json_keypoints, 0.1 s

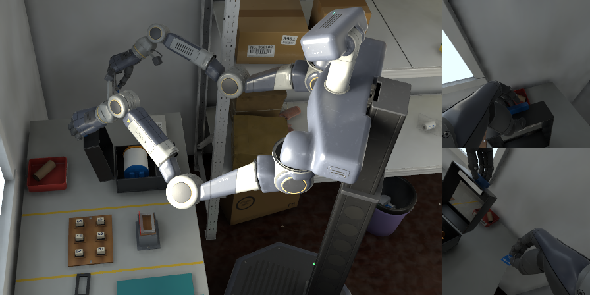R 762 -138 203, 16 13 -98, 76 61 21, 0, tips 15 42 124, 24 53 125, 7 53 125, -10 43 56, -22 42 51. L 741 121 256, 23 -43 -87, -86 -51 2, 32, tips 15 -23 125, 21 -71 125, 4 -71 125, -12 -71 122, -27 -73 109. Base. Camera 28 1259 1549, 16 -67 -72, -95 -31 7
{"right": {"points": [742.3, -153.6, 320.2, 754.2, -143.6, 200.8, 769.5, -131.4, 205.0], "thumb": [15.2, 41.5, 124.2], "index": [24.1, 52.6, 124.6], "middle": [6.7, 53.1, 125.4], "ring": [-10.5, 43.0, 55.6], "little": [-22.0, 41.6, 50.8]}, "left": {"points": [713.4, 172.7, 360.8, 718.0, 108.0, 256.6, 763.2, 134.5, 255.3], "thumb": [15.1, -23.5, 124.7], "index": [21.2, -70.6, 125.2], "middle": [4.1, -71.2, 125.2], "ring": [-12.1, -71.4, 122.0], "little": [-27.4, -73.0, 108.9]}, "base": [0.0, 0.0, 0.000]}

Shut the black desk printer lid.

{"right": {"points": [741.8, -153.7, 320.3, 753.8, -143.8, 200.9, 769.1, -131.5, 205.2], "thumb": [15.4, 50.5, 121.2], "index": [22.8, 48.0, 122.7], "middle": [6.2, 49.6, 122.7], "ring": [-10.7, 43.2, 55.1], "little": [-21.6, 41.6, 50.9]}, "left": {"points": [670.7, 147.4, 369.6, 683.6, 90.7, 261.5, 729.4, 114.9, 266.8], "thumb": [15.3, -23.3, 124.8], "index": [21.1, -70.7, 125.1], "middle": [4.1, -70.5, 125.1], "ring": [-12.1, -71.3, 122.0], "little": [-27.4, -72.8, 108.9]}, "base": [0.1, 0.0, 0.000]}
